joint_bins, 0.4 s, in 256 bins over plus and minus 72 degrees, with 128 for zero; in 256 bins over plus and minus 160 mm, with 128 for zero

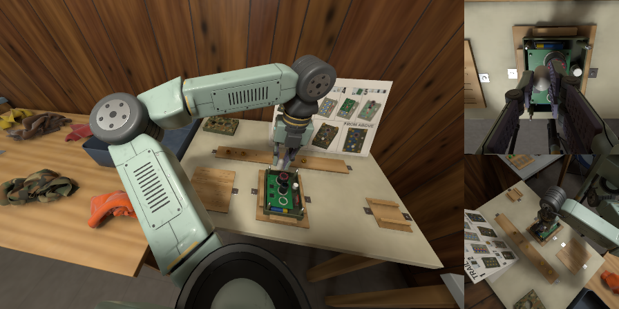R joints -52 110 67 122 62 98 -73, 578 -91 131, 1 0 -100, -3 -100 0, 19. Torso joints 618. Base. Camera 236 12 490, 69 10 -71, 15 -99 0

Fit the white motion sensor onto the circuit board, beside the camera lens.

127 128 125 151 125 118 108 20 128 128 128 128
